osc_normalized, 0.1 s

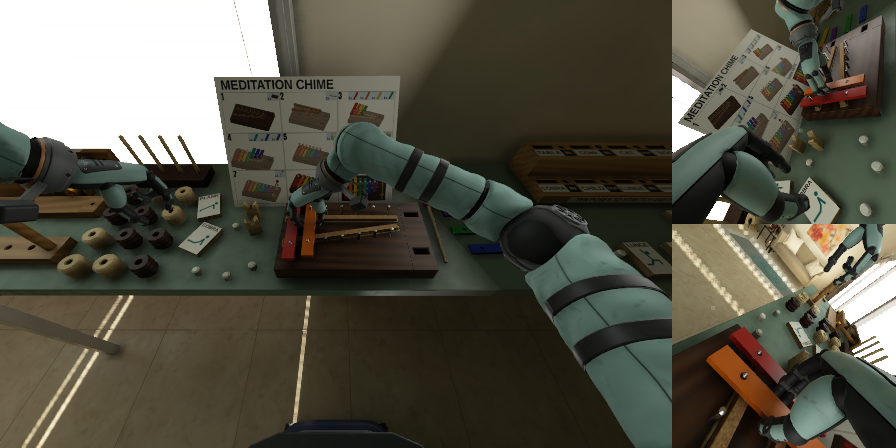R 558 62 846, 2 0 -100, 0 100 0, 23, tips 13 19 105, 18 55 105, 4 54 105. L 492 302 949, 0 0 -100, -82 58 0, 17, tips 12 -19 105, 12 -60 106, 5 -37 62. Base. Head 0 34. Camera 226 2 1235, 64 0 -77, 0 -100 0

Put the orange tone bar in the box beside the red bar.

[0.000, -0.002, 0.012, 0.001, 0.000, -0.007, 0.26, 0.000, -0.009, 0.000, 0.000, 0.020, 0.000, 0.000, 0.022, -0.001, 0.000, 0.000, 0.000, 0.000, 0.000, 0.000, 0.58, 0.000, 0.000, 0.000, 0.000, 0.000, 0.000, 0.000, 0.000, 0.000, 0.000, 0.000, 0.000, 0.000, 0.000]
